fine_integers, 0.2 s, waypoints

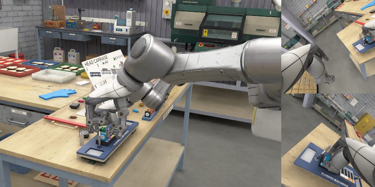R 596 271 75, 3 0 -100, 100 8 3, 6, tips 17 39 131, 16 74 134, 7 48 68, -11 46 60. L 431 510 230, 0 0 -100, -97 -24 0, 37, tips 13 -14 134, 16 -88 136, 7 -47 80, -11 -43 71. Base. Camera 54 1060 551, 43 -85 -31, -88 -47 5
59585,27115,7457,21224,22888,385,588,1689,3892,13138,1631,7374,13382,740,4825,6802,-1111,4625,6032,43118,51012,22967,-24721,19372,-20,3742,1257,-1369,13363,1645,-8782,13553,687,-4681,7989,-1070,-4342,7127,0,0,0

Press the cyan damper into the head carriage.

59880,27084,7547,21320,22925,118,580,1689,3794,13138,1627,7449,13395,739,4828,6796,-1108,4545,6099,43327,51080,22890,-24741,19367,-218,3795,1270,-1308,13366,1617,-8808,13549,688,-4681,7999,-1072,-4341,7136,22,-8,-2
